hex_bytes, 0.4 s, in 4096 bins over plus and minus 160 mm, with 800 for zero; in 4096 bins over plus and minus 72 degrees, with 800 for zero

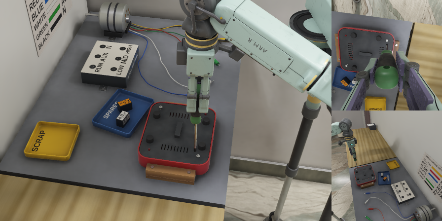R 70 649 735, 0 100 0, -7 0 -100, 31. Base. Camera 886, 0 68 73, 100 0 0

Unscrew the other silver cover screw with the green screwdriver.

8487FC83D7FF8018CCFFA800800800
